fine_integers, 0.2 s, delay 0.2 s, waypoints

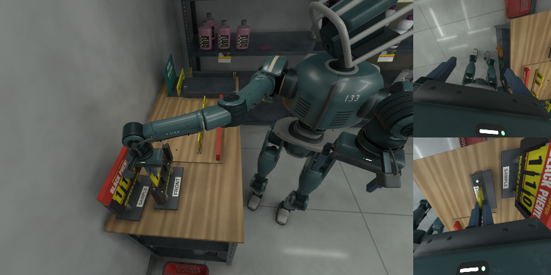R 576 -457 255, 0 0 -100, 45 -89 0, 4. L 409 79 419, 0 0 -100, 0 -100 0, 110. Base. Camera 772 -80 863, -54 -36 -76, -50 87 -5
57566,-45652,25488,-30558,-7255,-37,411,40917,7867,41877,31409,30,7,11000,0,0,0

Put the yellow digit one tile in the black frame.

57453,-45728,24589,-30556,-7254,-36,0,40925,7877,41850,31408,30,8,11000,-16,-22,0
